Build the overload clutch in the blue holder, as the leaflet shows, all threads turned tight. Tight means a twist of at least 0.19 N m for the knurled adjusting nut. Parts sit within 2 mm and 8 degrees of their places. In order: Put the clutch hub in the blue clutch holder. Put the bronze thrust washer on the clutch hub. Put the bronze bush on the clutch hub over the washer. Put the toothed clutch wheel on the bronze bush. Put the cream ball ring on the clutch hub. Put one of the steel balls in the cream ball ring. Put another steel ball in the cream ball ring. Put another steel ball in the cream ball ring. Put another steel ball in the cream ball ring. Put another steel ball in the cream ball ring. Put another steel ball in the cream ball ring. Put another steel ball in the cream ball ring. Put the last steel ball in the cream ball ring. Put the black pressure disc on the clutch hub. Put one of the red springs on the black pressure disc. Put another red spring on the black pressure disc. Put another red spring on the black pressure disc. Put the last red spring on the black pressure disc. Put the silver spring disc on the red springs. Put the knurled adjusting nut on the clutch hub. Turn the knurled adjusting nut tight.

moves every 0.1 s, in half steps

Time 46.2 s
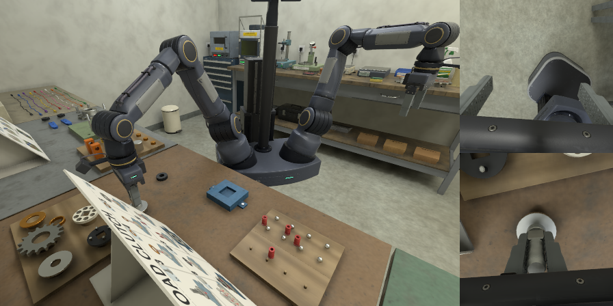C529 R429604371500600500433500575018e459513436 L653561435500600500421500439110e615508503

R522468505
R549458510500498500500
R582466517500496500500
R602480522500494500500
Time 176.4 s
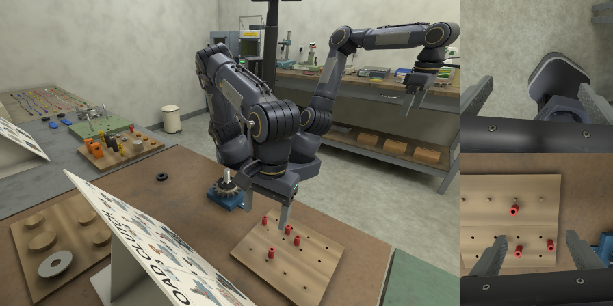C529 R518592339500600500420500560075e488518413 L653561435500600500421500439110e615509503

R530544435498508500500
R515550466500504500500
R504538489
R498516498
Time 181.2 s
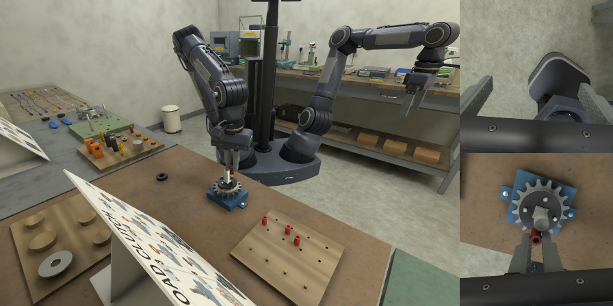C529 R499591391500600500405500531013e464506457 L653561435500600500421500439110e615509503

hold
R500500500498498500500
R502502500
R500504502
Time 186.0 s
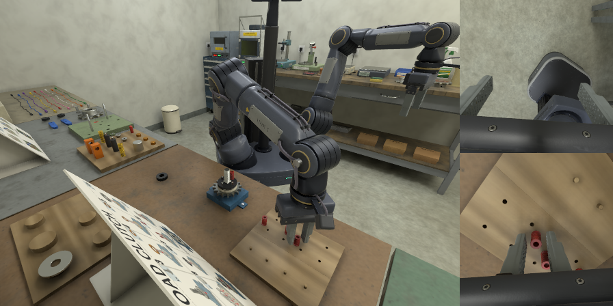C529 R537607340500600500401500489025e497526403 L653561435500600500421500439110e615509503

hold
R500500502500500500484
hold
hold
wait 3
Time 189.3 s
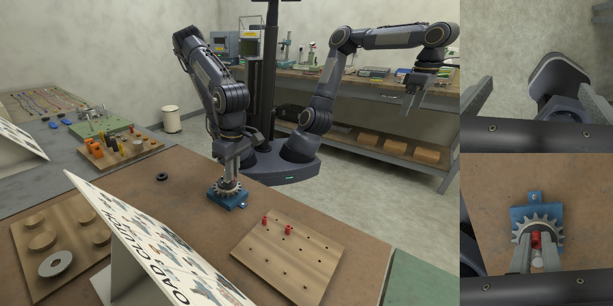C529 R499592383500600500434500425012e466507448 L653561435500600500421500439110e615509503

R498512502
R500514502
R500514502
hold
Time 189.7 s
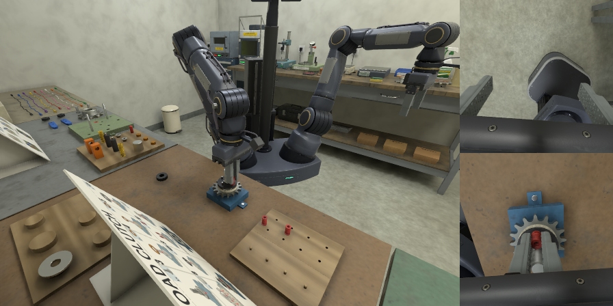C529 R499595383500600500434500425012e466507447 L653561435500600500421500439110e615509503

hold
hold
R500498502500500502510
R500500502500500502508
hold
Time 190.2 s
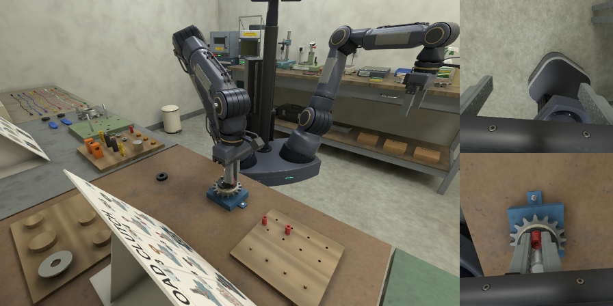C529 R499595383500600500434500425012e466507447 L653561435500600500421500439110e615509503

hold
hold
hold
R502484498
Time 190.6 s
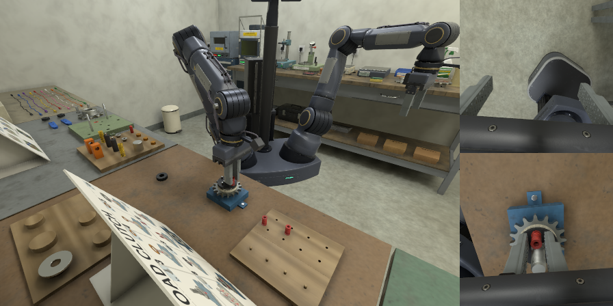C529 R499595383499600500434500425020e466507447 L653561435500600500421500439110e615509503

R506462493
R523460476
R547482453500498500500
R565502436500496500500
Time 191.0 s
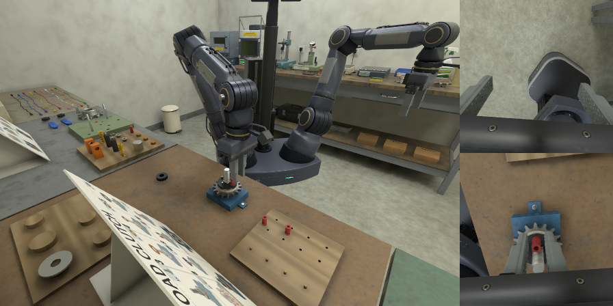C529 R505589377499600500434500425020e468507442 L653561435500600500421500439110e615509503

R570516429
R570520429498498500500
R570522431498496498500
R569520433
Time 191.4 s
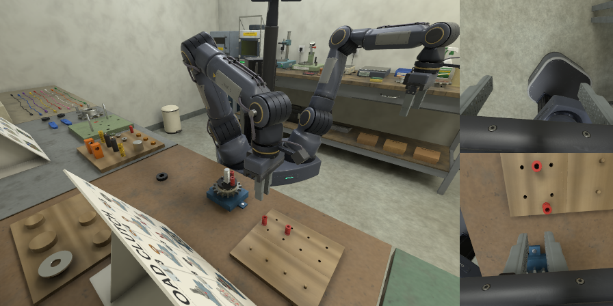C529 R520593361500600500436500423020e478513423 L653561435500600500421500439110e615509503

R567520433500496500500
R557526445
R534534464
R516526483
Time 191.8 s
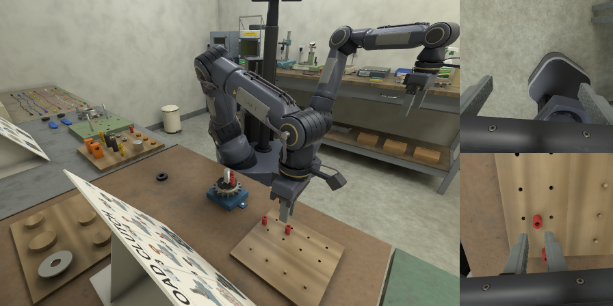C529 R532599349499600501438500422020e488520410 L654561435500600500421500439110e615509503

R505512495
hold
hold
hold
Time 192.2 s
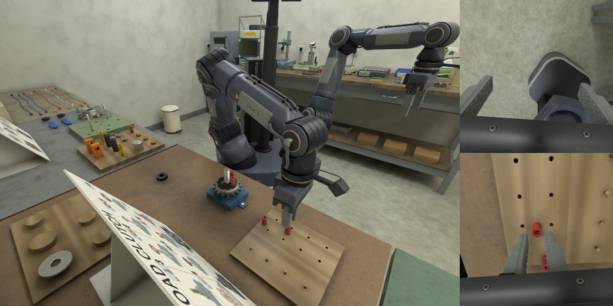C529 R533601348500600500438500422020e489521409 L653561435500600500421500439110e615509503

R498512502498500498505
R496526499
R496530501
R498524502
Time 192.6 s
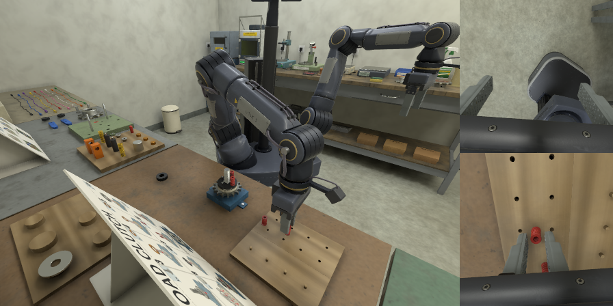C529 R533606348500600500438500422025e489522408 L653561435500600500421500439110e615509503

R498512502
hold
hold
R500498502
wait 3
R498498502500498500483
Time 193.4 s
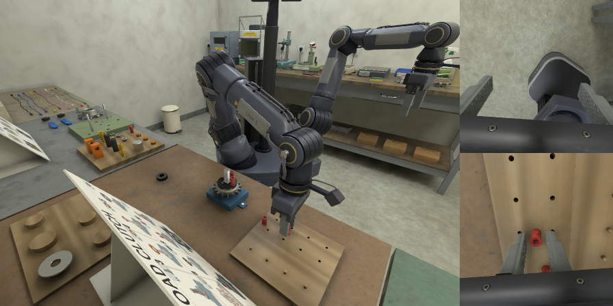C529 R533607348501600500438500422025e489522407 L653561435500600500421500439110e615509503

hold
hold
hold
hold
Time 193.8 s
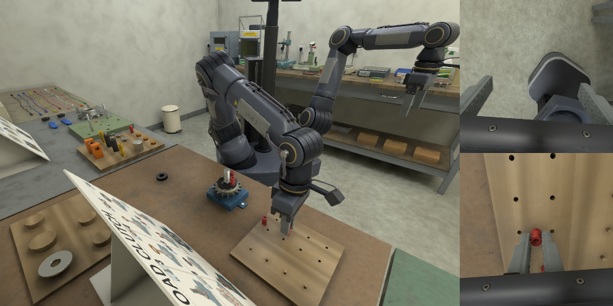C529 R533607348500600500438500421013e489522407 L653561435500600500421500439110e615509503

hold
R497486505
R490464510
R474450525500502500500
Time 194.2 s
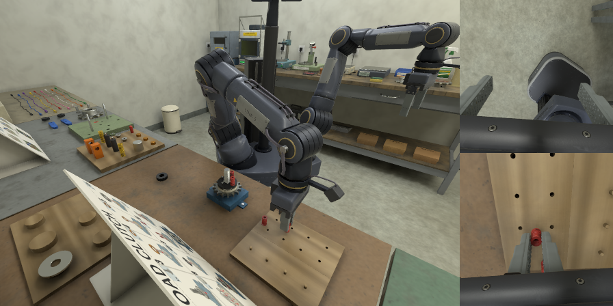C529 R532604349500600500438500421013e488521409 L653561435500600500421500439110e615509503

R453448547
R440450561
R435452564500502500500
R435452564
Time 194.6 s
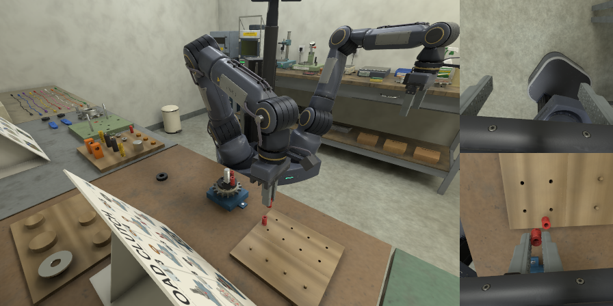C529 R520593361501600499437500422013e478512424 L653561435500600500421500439110e615509503

R436454562
R436452562502502500500
R435450564
R435452564
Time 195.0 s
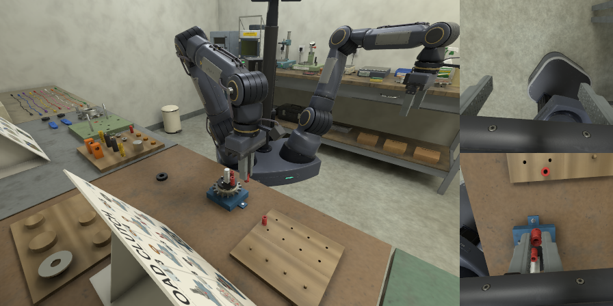C529 R506582374501600499436500423013e468507441 L653561435500600500421500439110e615509503

R435452566500502502500
R435462566
R433478564502502500500
R449512548
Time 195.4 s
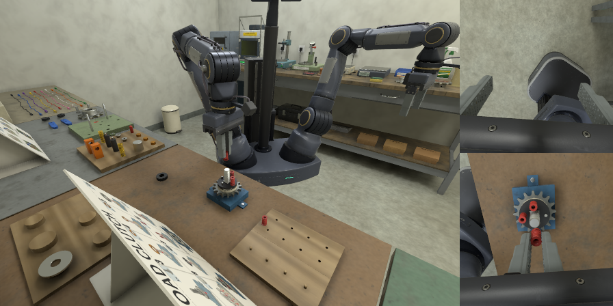C529 R492575388500600499435500424013e463507461 L653561435500600500421500439110e615509503

R479558522
R500576502
R508566493
R505542495
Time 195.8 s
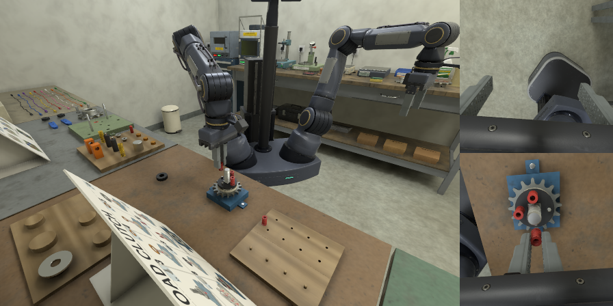C529 R490588390500600500435500424013e463506460 L653561435500600500421500439110e615509503

R502516498
hold
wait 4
R500500500
hold
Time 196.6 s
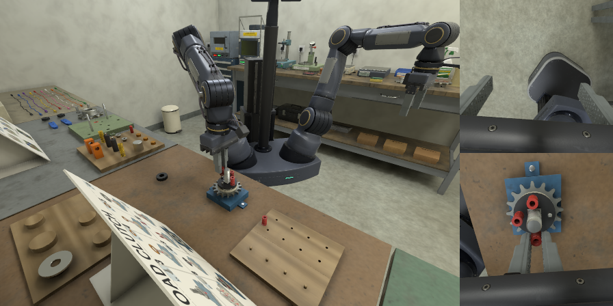C529 R490591390500600500435500424013e463506459 L653561435500600500421500439110e615509503

hold
hold
R500500502500502500500
R499502504
R499506504
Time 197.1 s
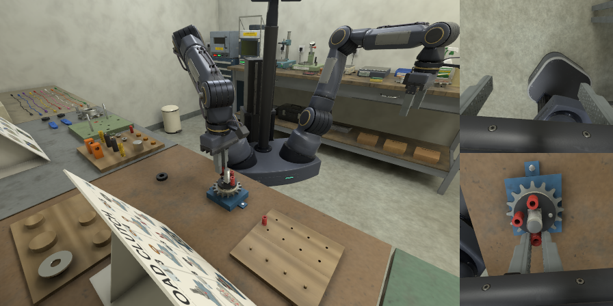C529 R490591390500600500434500425013e463506459 L653561435500600500421500439110e615509503

R498508502
R498510502
R500512502
R500514502
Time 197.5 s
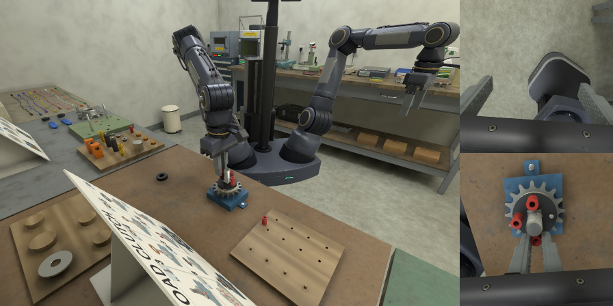C529 R490594390500600500434500425013e463506458 L653561435500600500421500439110e615509503

R500514500
hold
hold
R500500502
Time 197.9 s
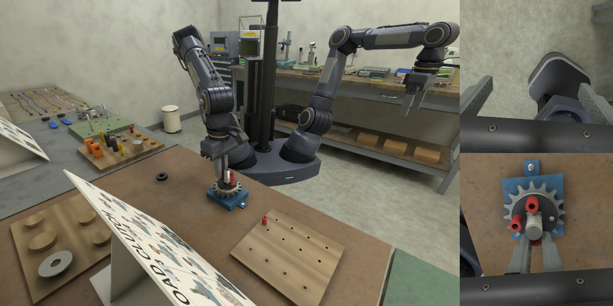C529 R490595390500600500434500425013e463506457 L653561435500600500421500439110e615509503

hold
hold
hold
hold
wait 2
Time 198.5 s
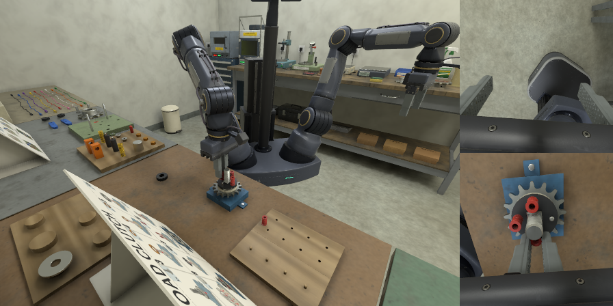C529 R490595390500600500434500425013e463506457 L653561435500600500421500439110e615509503

R500500502500500500510
R500500502500500500507
hold
hold
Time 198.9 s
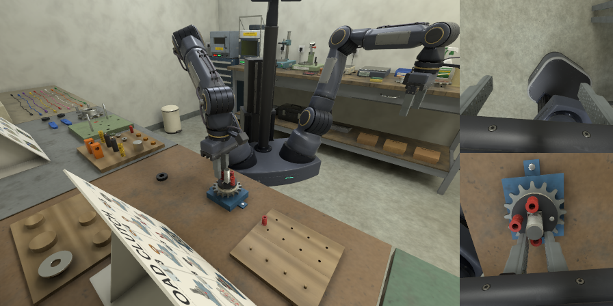C529 R490595390500600500434500425020e463506457 L653561435500600500421500439110e615509503

hold
hold
R500486502
R500460500
R506440491498504500500
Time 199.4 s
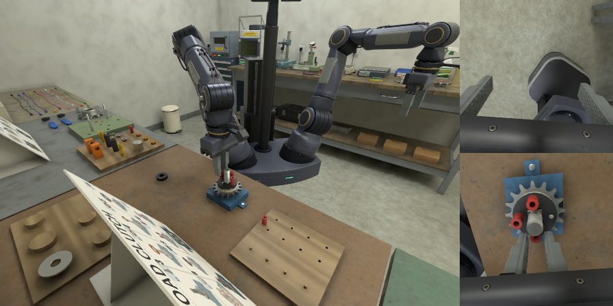C529 R490591390500600500434500425020e463506459 L653561435500600500421500439110e615509503

R519432477500512500500
R533452458500522500500
R549486441500530500500
R558514430500534500500
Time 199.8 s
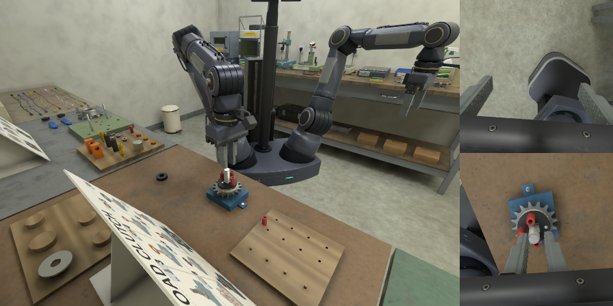C529 R498582381500600500423500436020e465507451 L653561435500600500421500439110e615509503

R560526427500534500500
R560530427500536500500
R558530428500536500500
R558536430498534500500
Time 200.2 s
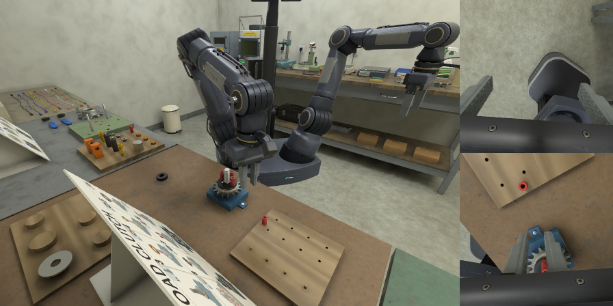C529 R511588365500600501409500459020e474510430 L653561435500600500421500439110e615509503

R552544437498532500500
R539550453498524500500
R520550476498512500500
R506538493
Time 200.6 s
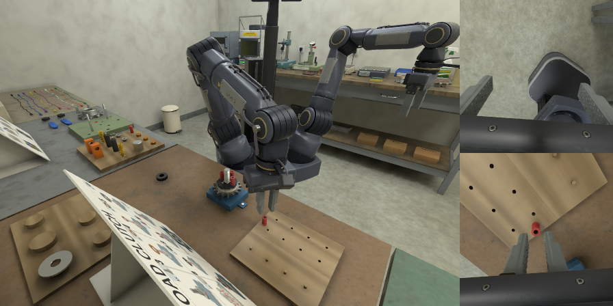C529 R520599354499600500403499476020e482515418 L653561435500600500421500439110e615509503

R498516500
hold
hold
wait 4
R497498503
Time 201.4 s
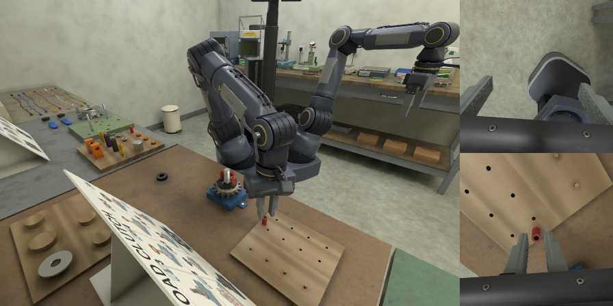C529 R520601354500600500403500476020e482516417 L653561435500600500421500439110e615509503

hold
hold
hold
R500514502500500498505
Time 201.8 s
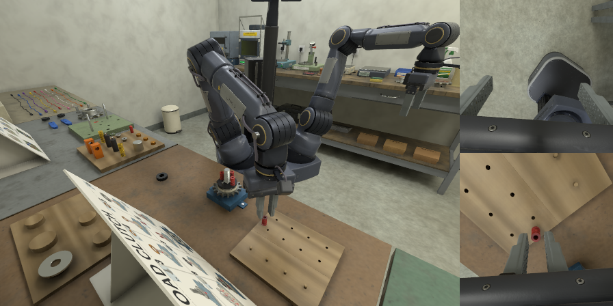C529 R520601354500600500403500476020e482515417 L653561435500600500421500439110e615509503

R502528502
R500530500
R498522500
R500512502
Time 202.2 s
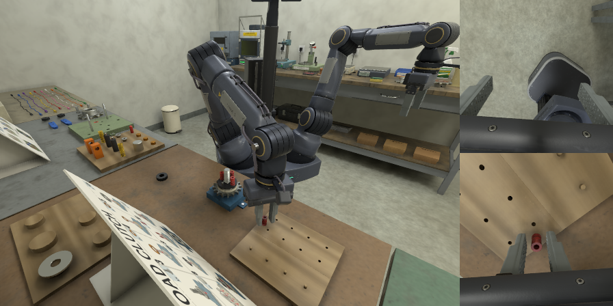C529 R520607354500600500403500476025e482517415 L653561435500600500421500439110e615509503

hold
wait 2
R498498502500500500484
hold
hold
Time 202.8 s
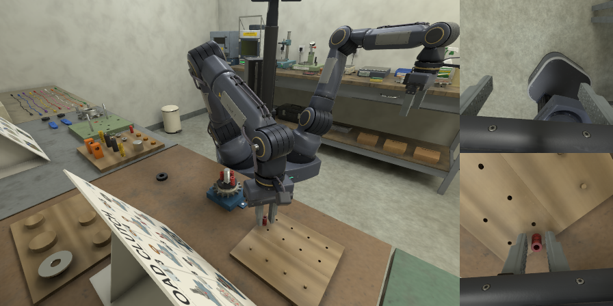C529 R520607354500600500403500476015e482517415 L653561435500600500421500439110e615509503

hold
hold
hold
R495488505500502500496
R490466510500506500504
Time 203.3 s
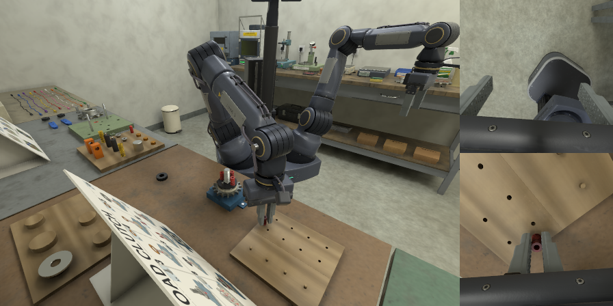C529 R520607354500600500403500476013e482516416 L653561435500600500421500439110e615509503

R473454521500514500500
R450456534500524500500
R435464546500532500500
R432466549500534500500
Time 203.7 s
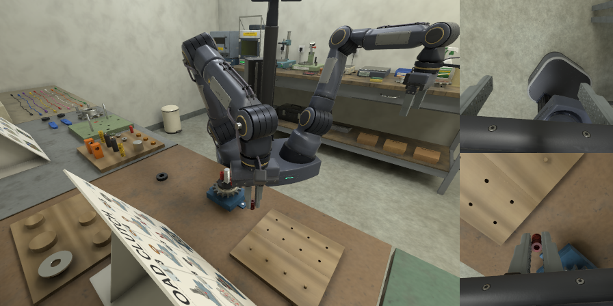C529 R510598361500600500400500493013e476511426 L653561435500600500421500439110e615509503

R432466549500534500500
R430468549500534500500
R432468549502532500500
R434468551502534500500
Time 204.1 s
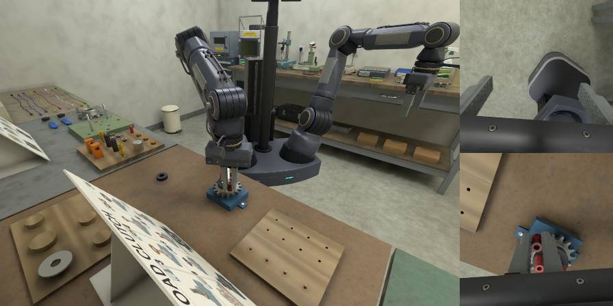C529 R497591370501600500401501516013e469507442 L653561435500600500421500439110e615509503

R457484548500526502500
R488506545500514502500
R506516530
R505508513
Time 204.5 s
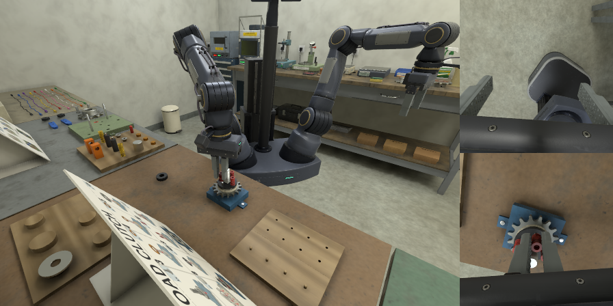C529 R490590380500600500405500531013e466506450 L653561435500600500421500439110e615509503

hold
hold
R500500502
R500500502500502498500
R500502502
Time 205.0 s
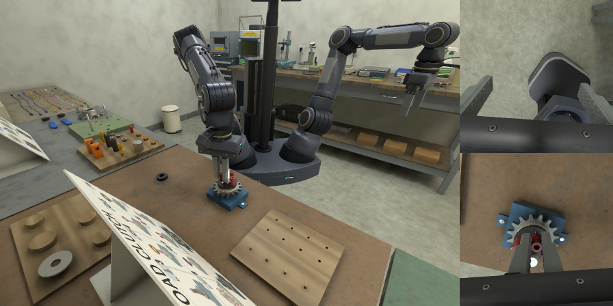C529 R491591381500600500405500532013e466506451 L653561435500600500421500439110e615509503

R500504502
R502508502
R500510502
R500512502
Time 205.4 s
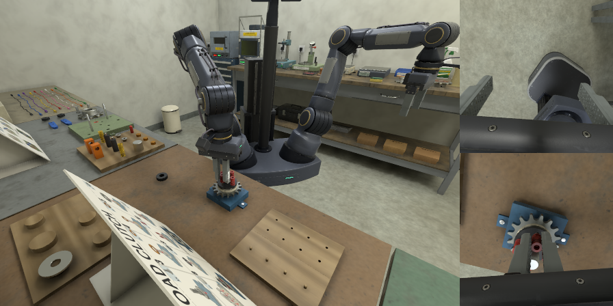C529 R491592381500600500405500532013e466506450 L653561435500600500421500439110e615509503

R500512502
R500514502
R498510502
hold
